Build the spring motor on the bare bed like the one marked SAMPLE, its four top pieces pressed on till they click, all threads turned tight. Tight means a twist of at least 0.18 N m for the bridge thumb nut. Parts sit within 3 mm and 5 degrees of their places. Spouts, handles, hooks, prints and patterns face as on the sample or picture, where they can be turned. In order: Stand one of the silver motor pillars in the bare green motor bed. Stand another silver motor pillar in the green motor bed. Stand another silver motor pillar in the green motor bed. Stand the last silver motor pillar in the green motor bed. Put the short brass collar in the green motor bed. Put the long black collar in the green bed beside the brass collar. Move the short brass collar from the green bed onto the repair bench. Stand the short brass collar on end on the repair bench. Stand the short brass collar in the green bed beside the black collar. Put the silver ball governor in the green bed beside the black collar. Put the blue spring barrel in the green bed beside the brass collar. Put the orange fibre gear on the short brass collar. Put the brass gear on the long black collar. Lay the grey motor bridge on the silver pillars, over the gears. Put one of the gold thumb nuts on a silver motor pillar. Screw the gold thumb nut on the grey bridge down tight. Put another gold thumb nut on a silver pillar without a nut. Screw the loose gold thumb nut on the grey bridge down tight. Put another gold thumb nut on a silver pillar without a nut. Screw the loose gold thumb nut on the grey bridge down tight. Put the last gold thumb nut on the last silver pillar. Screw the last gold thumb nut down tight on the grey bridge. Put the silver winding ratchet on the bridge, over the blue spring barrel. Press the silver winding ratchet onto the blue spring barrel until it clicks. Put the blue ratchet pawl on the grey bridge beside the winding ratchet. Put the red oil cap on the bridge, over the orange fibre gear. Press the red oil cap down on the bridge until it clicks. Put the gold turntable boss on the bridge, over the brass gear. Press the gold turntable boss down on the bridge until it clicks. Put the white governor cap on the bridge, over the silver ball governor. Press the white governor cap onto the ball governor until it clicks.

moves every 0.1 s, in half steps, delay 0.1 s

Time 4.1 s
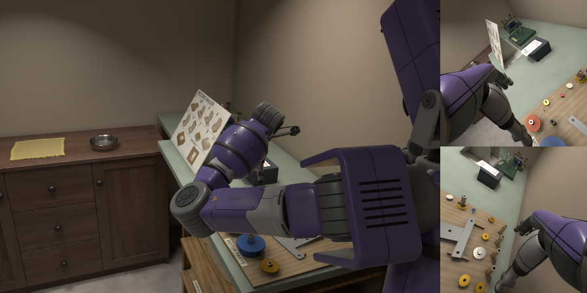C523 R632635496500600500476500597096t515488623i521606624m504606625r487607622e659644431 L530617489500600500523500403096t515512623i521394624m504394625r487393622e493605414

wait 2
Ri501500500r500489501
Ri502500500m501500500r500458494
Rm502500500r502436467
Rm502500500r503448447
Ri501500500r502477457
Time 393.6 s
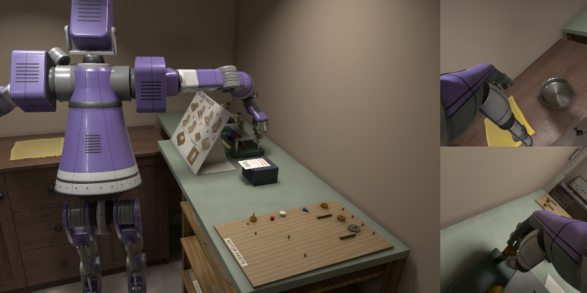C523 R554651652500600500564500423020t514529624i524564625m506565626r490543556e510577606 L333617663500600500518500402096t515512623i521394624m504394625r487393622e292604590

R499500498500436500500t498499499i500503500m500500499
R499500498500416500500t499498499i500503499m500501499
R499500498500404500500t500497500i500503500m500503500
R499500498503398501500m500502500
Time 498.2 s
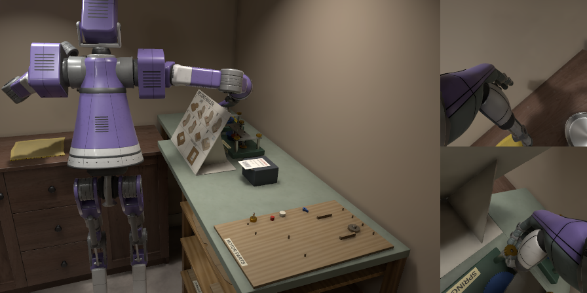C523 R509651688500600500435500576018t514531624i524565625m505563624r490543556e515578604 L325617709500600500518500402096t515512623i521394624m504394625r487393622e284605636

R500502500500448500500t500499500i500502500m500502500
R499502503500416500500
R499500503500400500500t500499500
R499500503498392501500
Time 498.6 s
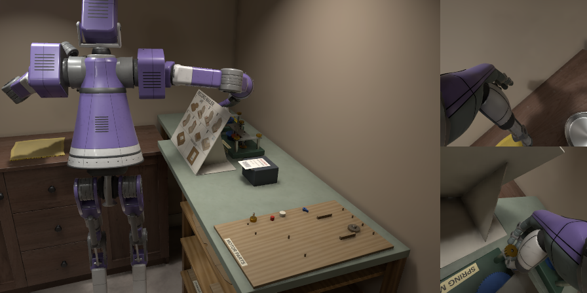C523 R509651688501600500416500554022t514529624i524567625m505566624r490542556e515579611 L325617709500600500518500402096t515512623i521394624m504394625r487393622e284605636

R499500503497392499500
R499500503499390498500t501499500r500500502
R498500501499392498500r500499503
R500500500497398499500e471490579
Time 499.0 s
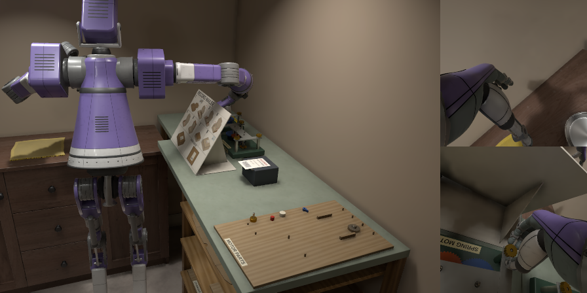C523 R509651688500600501402500480023t514528624i524568625m505566624r490542556e512577633 L325617709500600500518500402096t515512623i521394624m504394625r487393622e284605636

R500500500497406499500t501499501i500499500m501501501r500499507
R501500502499436498500m501502501r500499507
R499502498499468498500t501504499i499497499m500499500
R500500500500514500500t501511497i499494498m500495498r500500499
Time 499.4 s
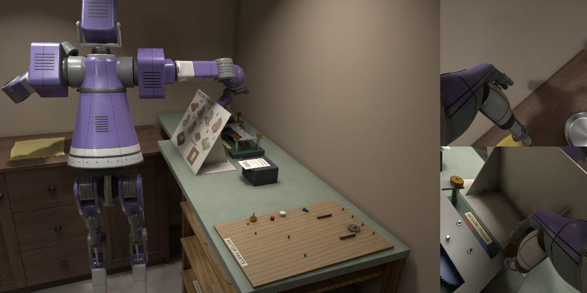C523 R509651688500600500429500429025t515527624i524568625m506567625r490541562e507576645 L325617709500600500518500402096t515512623i521394624m504394625r487393622e284605636

R500500500500556500500t501516495i499492498m500493497
R502500499500586500500t501510498i499494499m500496499r500500497
R501500497500604500500t502507499r500500497
R501500497502608499500t503509498i499494499
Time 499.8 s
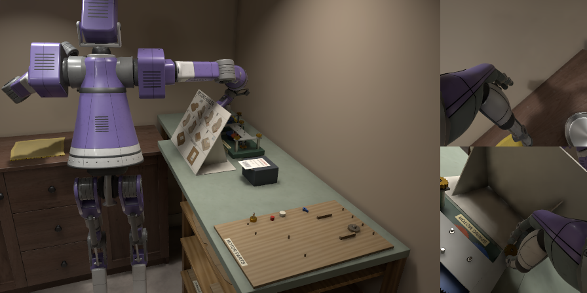C523 R509651688500600500418500442018t514531623i524566625m506564624r490540563e509577640 L325617709500600500518500402096t515512623i521394624m504394625r487393622e284605636

R501500497502608499500t504511497i499493498m500496499r500500497
R501500497501608502500t505513496i499493498m500495498r500501497e520514391
R501500497501610502500t506513496
R499500498503604501500t507515496i498492498m500493498r500501498e504514392
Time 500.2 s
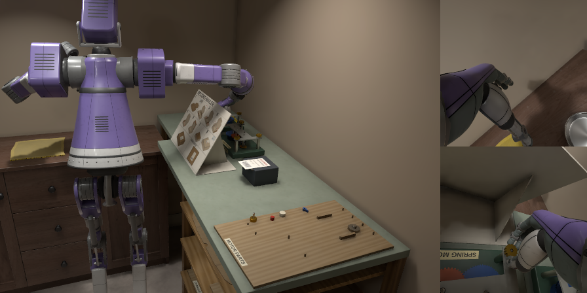C523 R509651688501600499403501523018t512531623i524564625m506564624r490541559e514578621 L325617709500600500518500402096t515512623i521394624m504394625r487393622e284605636

R499498498503592501500t508513496
R499500498503564501500t505506499i499496499m500497499
R499500498500530500500t502500500i500499500m500501500r500500501
R496500498500488500500t502499500i500500499m500503500
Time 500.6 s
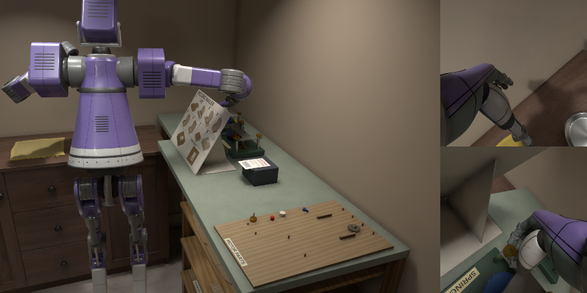C523 R510651688500600500435500576016t509532623i524565625m506562624r490542557e515579604 L325617709500600500518500402096t515512623i521394624m504394625r487393622e284605636

R496500498500452500500t502498500m500503500
R499502498500424500500t502499500i500501499m500503500
R500502500499408498500t502498500i500502500m500503500
R501500502499402498500m500503500
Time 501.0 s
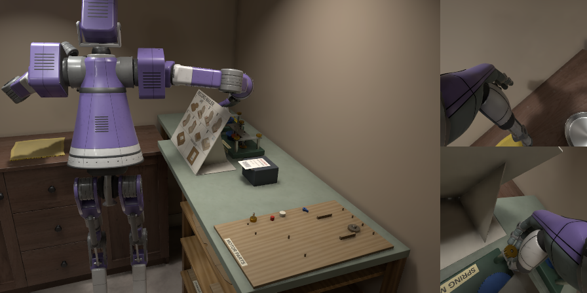C523 R509651688500600500417500556022t510529623i524566625m506566624r490542558e515579610 L325617709500600500518500402096t515512623i521394624m504394625r487393622e284605636

R499500503500400500500t501498500m500501500
R499500503498406501500t502497501m500501501r500499504
R499500503497418499500t503497501i500501501r500499505
R500500500499444498500r500499506
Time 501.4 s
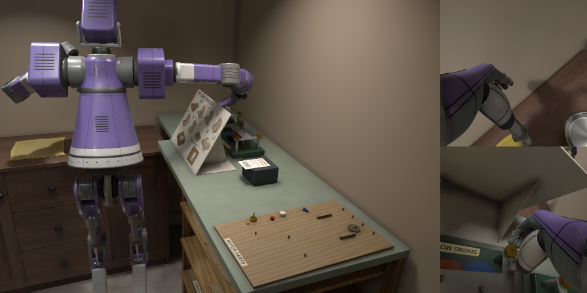C523 R509651688500600501400500500026t511527623i524568625m506568624r490541558e513577630 L325617709500600500518500402096t515512623i521394624m504394625r487393622e284605636

R500500500499474498500m500501500
Rt501499500r500500503
R500502500500500500500
hold
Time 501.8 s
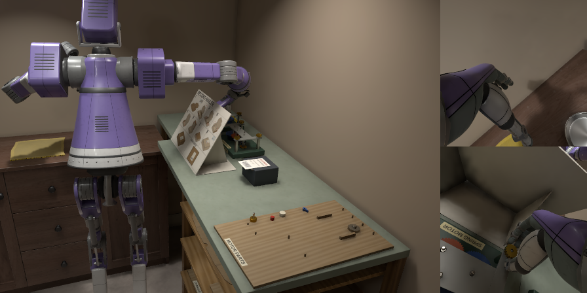C523 R509651688500600500406500467029t514525624i524569626m507569625r490540565e511577637 L325617709500600500518500402096t515512623i521394624m504394625r487393622e284605636

hold
hold
Rt501501500i500497499m500499500
Rt501504500i500493499m500495500
Ri500494500
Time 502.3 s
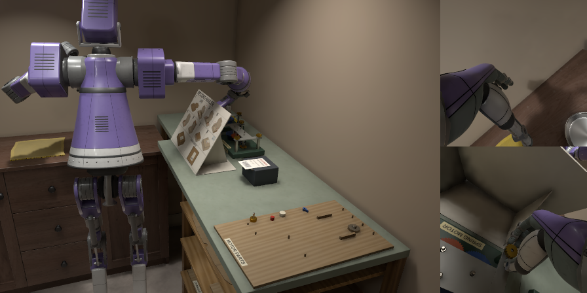C523 R509651688500600500406500467029t515524624i524568625m507569625r490540566e511577637 L325617709500600500518500402096t515512623i521394624m504394625r487393622e284605636

Rt500504500m500495500
R500500500t500504500i499502500m500495500
Rm500499500
Rt500506498i499494498m500497498
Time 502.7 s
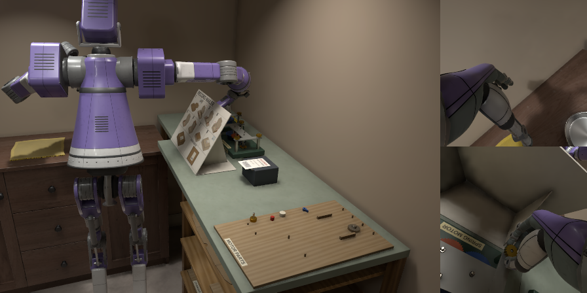C523 R509651688500600500406500467021t515528624i524566626m507565626r490540566e511577636 L325617709500600500518500402096t515512623i521394624m504394625r487393622e284605636

Rt501516495i499488497m499492496r500500497
Rt501516495i499488497m499491496
R500500500500512500500t502519494i498488497m499490496r500500497
R500500500500528500500t502520493m500490496r500500497
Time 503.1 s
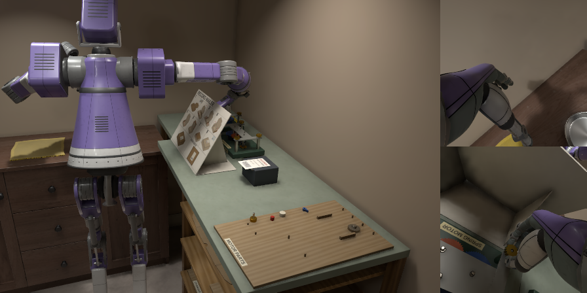C523 R509651688500600500405500468018t515530624i524564625m506564625r490540563e511577636 L325617709500600500518500402096t515512623i521394624m504394625r487393622e284605636

R500500500500542500500t502521493i498488497m500489496r500500497
R501500502500550500500t503522492i498488496r500500497
R501500502502554499500t505525491i498487496m499487495r500500497
R501500502502556499500t507528489i497486495m499485493e509508443
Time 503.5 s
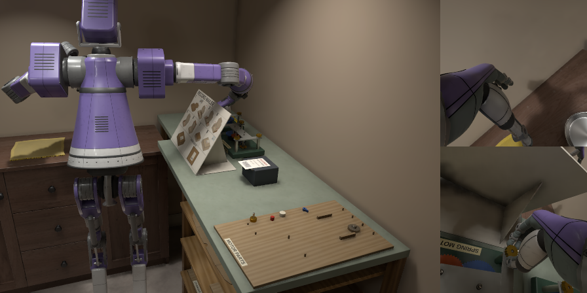C523 R509651688500600499400500492018t512530624i524562625m507564625r490540560e512577630 L325617709500600500518500402096t515512623i521394624m504394625r487393622e284605636

R501498502503556501500m499485493r500501497
R501498502501556502500t510527489i496486495
R500498504503552501500t512527489
R500500504502546499500t513527489m499484493r499501499e503512451
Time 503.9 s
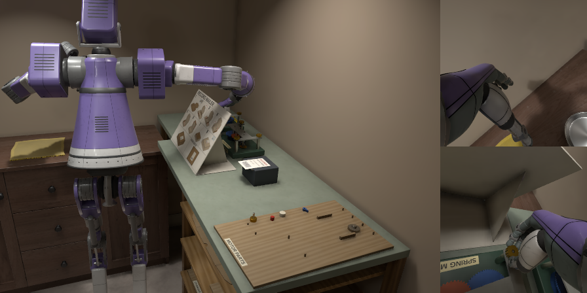C523 R509651687500600499406500534015t508532623i525561625m506564625r490541557e515578619 L325617709500600500518500402096t515512623i521394624m504394625r487393622e284605636

R501498506502532499500
Rt515527489r500502499
R501500506502506499500
Rt516527489i497486495
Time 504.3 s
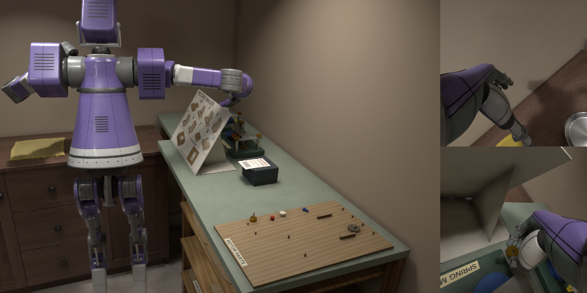C523 R509651687500600500413500550015t509532623i525560625m505564625r490543556e515580612 L325617709500600500518500402096t515512623i521394624m504394625r487393622e284605636

hold
R501500502500500500500t516528488
hold
hold
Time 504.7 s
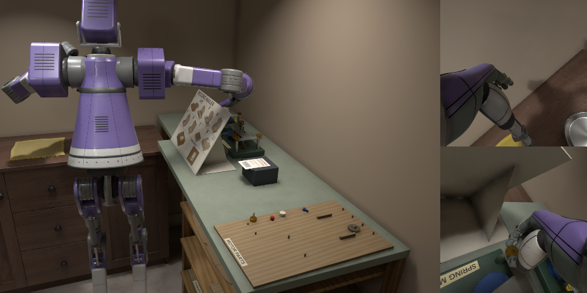C523 R509651687500600500414500550015t511532623i526560625m505564625r490544555e515580611 L325617709500600500518500402096t515512623i521394624m504394625r487393622e284605636

Rt516528488i495486494
hold
R500500500500500500500
hold
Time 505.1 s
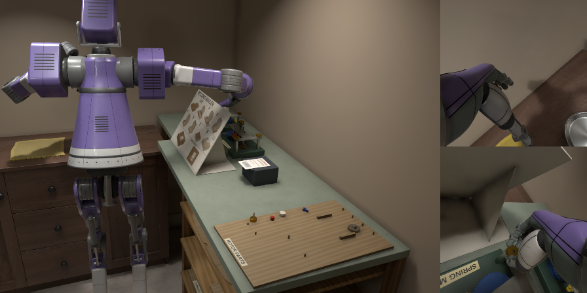C523 R509651687500600500413500550016t512531623i525560625m505564625r490544555e515580612 L325617709500600500518500402096t515512623i521394624m504394625r487393622e284605636

hold
hold
R502500503500498500500t510518494i498491497m500490496
R503498505500494500500t502503499i500498499m500498499
R503498505502486499500t500499500i500501500m500501500
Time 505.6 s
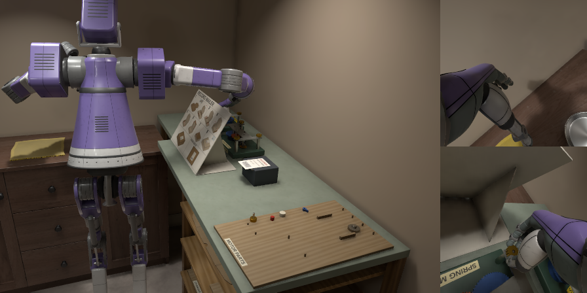C523 R509651687500600500412500548016t513531624i525561625m505564625r490544555e515580612 L325617709500600500518500402096t515512623i521394624m504394625r487393622e284605636

R503498505502480499500t500498500i499501500m500501500
R503498505500484500500t500498500i499502500m500502500
Rt500498500i499502500m500502500
R501500502t500497500i499502499m500503500
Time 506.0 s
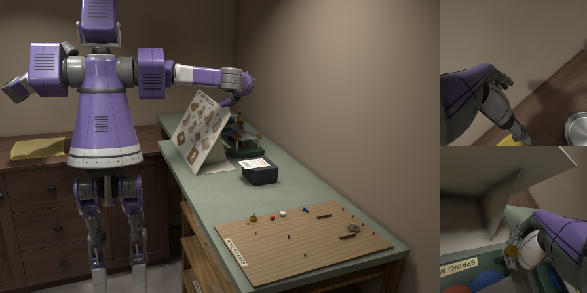C523 R509651688500600500408500538022t513529624i525565626m505566625r490544555e515579616 L325617709500600500518500402096t515512623i521394624m504394625r487393622e284605636

Rm500501500
R502498499t500496500i499503499m500501500r500499501
R507480500500502500500t501492501i499509500m501506500r500498505
R514464501500508500500t502490501i500511500m501509500r500497506
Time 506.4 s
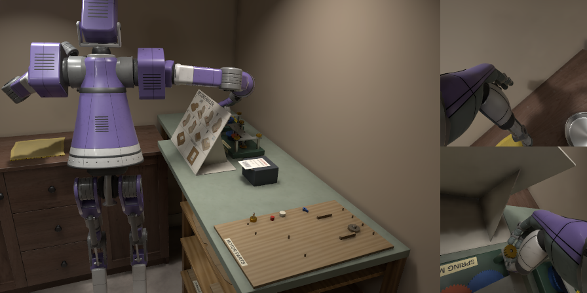C523 R509651688500600500408500538028t512525624i524568625m505569625r490543556e515579616 L325617709500600500518500402096t515512623i521394624m504394625r487393622e284605636

R527466502500528500500i500508501r500497507
R537480503500548500500r500499505
R547492504500560500500t501499500r500500504
R553496505502564499500
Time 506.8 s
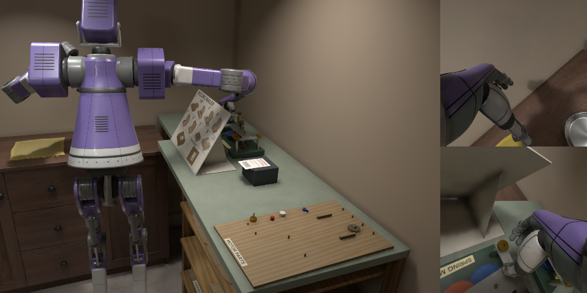C523 R516645688500600500419500559046t514516625i524578626m506577625r490540564e515579611 L325617709500600500518500402096t515512623i521394624m504394625r487393622e284605636

R555498506502566499500
R558496507500566500500r500500501e497502469
R560496506500566500500
R558498507502564499500
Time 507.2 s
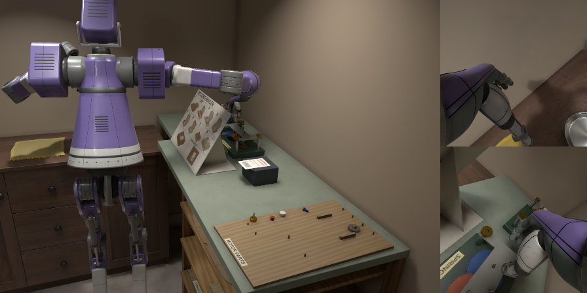C523 R527644690500600500454500589046t515516624i524578626m506577625r490540566e515579604 L325617709500600500518500402096t515512623i521394624m504394625r487393622e284605636

R558500507502566499500
R555498506500566500500
R555498506500566500500
R555498506502564499500
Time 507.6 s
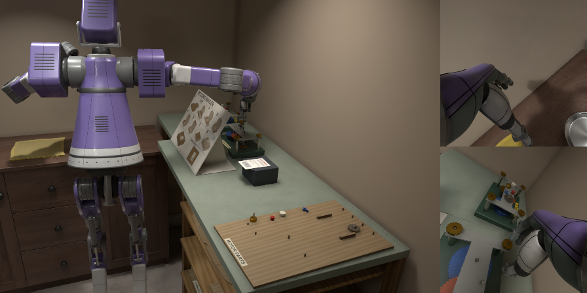C523 R539644691500600500499500600046t515516624i524578626m506577625r490540566e514576602 L325617709500600500518500402096t515512623i521394624m504394625r487393622e284605636

R551498506502558499500
R543498504500548500500
R528500504500532500500
R515500502500520500500
